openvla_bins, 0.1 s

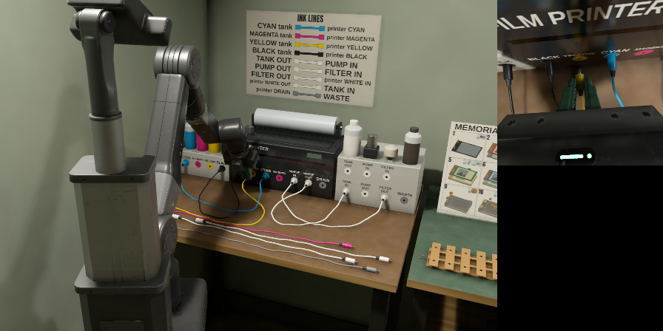R -6 34 1739, 20 64 74, 92 15 -37, 12. Camera 737, 0 -93 -37

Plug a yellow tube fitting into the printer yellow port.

131 127 131 128 128 128 0
